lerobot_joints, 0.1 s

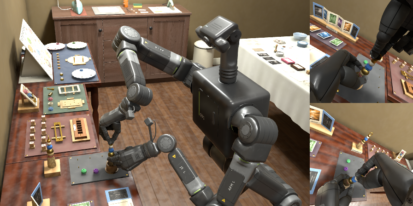R joints 125 22 -112 117 -103 87 -61, 455 -77 951, 0 0 -100, 90 -44 0, 0, tips 15 41 123, 23 47 125, 6 52 124, -10 40 62, -21 39 55. L joints 24 6 -53 123 -23 -77 109, 447 -76 874, 47 -73 -50, -84 -54 0, 8, tips 15 -31 124, 15 -64 125, 6 -45 62, -10 -43 56, -22 -42 51. Torso joints 224. Base. Camera 713 970 1708, -33 -81 -48, -93 36 4
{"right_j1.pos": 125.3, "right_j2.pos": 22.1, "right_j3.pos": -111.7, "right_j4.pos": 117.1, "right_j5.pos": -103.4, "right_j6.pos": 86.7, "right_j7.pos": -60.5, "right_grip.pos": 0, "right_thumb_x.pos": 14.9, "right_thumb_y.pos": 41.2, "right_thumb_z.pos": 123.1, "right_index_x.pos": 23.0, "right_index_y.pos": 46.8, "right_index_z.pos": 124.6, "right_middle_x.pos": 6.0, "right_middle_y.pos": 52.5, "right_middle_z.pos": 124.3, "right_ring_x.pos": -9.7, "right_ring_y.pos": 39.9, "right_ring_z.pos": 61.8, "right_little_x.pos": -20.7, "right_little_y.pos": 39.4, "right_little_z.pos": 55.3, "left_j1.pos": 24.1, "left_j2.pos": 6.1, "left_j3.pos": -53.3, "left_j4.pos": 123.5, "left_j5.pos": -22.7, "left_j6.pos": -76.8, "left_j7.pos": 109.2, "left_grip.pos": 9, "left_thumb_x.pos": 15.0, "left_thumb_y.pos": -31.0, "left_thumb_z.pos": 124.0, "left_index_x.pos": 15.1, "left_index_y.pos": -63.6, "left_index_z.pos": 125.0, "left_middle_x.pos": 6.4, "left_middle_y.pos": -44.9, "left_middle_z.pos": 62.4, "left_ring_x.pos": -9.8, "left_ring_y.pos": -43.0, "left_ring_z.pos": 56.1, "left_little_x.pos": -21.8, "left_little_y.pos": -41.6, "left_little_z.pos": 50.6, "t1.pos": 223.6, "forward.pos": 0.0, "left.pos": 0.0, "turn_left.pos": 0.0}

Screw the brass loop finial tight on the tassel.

{"right_j1.pos": 123.8, "right_j2.pos": 15.4, "right_j3.pos": -111.1, "right_j4.pos": 108.1, "right_j5.pos": -93.3, "right_j6.pos": 97.2, "right_j7.pos": -43.3, "right_grip.pos": 0, "right_thumb_x.pos": 15.8, "right_thumb_y.pos": 45.2, "right_thumb_z.pos": 121.6, "right_index_x.pos": 21.7, "right_index_y.pos": 42.9, "right_index_z.pos": 123.2, "right_middle_x.pos": 5.8, "right_middle_y.pos": 49.4, "right_middle_z.pos": 123.1, "right_ring_x.pos": -9.7, "right_ring_y.pos": 39.9, "right_ring_z.pos": 58.8, "right_little_x.pos": -20.2, "right_little_y.pos": 39.9, "right_little_z.pos": 54.2, "left_j1.pos": 24.1, "left_j2.pos": 6.2, "left_j3.pos": -53.3, "left_j4.pos": 123.5, "left_j5.pos": -22.7, "left_j6.pos": -76.8, "left_j7.pos": 109.2, "left_grip.pos": 0, "left_thumb_x.pos": 16.2, "left_thumb_y.pos": -51.1, "left_thumb_z.pos": 117.1, "left_index_x.pos": 18.5, "left_index_y.pos": -42.7, "left_index_z.pos": 117.3, "left_middle_x.pos": 6.3, "left_middle_y.pos": -44.9, "left_middle_z.pos": 62.3, "left_ring_x.pos": -10.1, "left_ring_y.pos": -42.4, "left_ring_z.pos": 56.0, "left_little_x.pos": -21.2, "left_little_y.pos": -41.2, "left_little_z.pos": 50.9, "t1.pos": 223.5, "forward.pos": -0.2, "left.pos": 0.0, "turn_left.pos": 0.0}
